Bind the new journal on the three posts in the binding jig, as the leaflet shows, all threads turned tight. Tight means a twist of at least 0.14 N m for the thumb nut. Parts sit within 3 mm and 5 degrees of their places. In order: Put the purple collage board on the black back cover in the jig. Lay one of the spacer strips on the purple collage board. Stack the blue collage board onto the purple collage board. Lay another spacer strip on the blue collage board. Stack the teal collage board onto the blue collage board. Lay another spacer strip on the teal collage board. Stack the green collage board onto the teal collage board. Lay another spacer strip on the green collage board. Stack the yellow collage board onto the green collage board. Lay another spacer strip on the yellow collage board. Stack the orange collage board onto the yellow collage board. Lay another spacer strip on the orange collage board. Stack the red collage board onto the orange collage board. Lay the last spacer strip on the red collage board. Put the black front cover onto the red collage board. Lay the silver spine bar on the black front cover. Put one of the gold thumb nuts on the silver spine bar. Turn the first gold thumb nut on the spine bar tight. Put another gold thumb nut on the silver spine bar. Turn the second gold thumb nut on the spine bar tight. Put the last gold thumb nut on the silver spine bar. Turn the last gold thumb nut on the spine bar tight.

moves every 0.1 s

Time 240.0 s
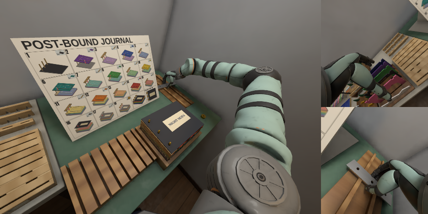C543 R532597400492600498439497579023t513522604i518558606m503558605e585530324 L403544232500600500568500426081t513510603i518411604m503410605e399523146 E456532

hold
hold
R501491499500498500500
R501483497500495500500
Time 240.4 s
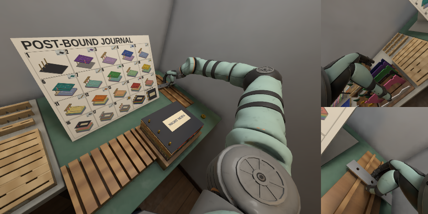C543 R532595400492600498437497578023t513522604i518558606m503558605e586530323 L403544232500600500567500426081t513510603i518411604m503410605e399523145 E456532

R503481491500490501500
R505482485500484501500
R506481479500482501500
R507479473500481501500
